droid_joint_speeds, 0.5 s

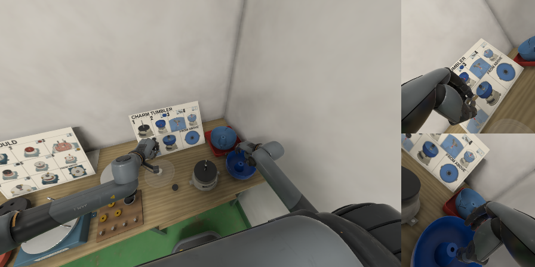R joints -20 30 -4 119 25 -56 4, 452 -339 130, 3 -1 -100, 99 15 3, 49, tips 17 14 124, 26 79 125, 6 80 125, -13 40 66. L joints 34 64 -73 121 -11 -48 86, 535 105 223, 33 -8 -94, -90 28 -34, 15, tips 17 -30 124, 25 -62 125, 6 -60 125, -14 -43 57. Torso joints 818. Base. Head -14 49. Camera 125 -20 770, 64 -16 -75, -25 -97 0

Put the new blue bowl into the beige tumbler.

[-0.02, -0.01, -0.01, -0.05, 0.00, 0.05, -0.02, 0.50, 0.000, 0.000, 0.000, 0.000, 0.000, 0.000, 0.000, 0.000, 0.000, 0.000, 0.000, 0.000, 0.00, 0.00, 0.00, 0.00, 0.00, 0.00, 0.00, 1.00, 0.000, 0.000, 0.000, 0.000, 0.000, 0.000, 0.000, 0.000, 0.000, 0.000, 0.000, 0.000, 0.000, 0.000, 0.000, 0.000, 0.00, 0.00]
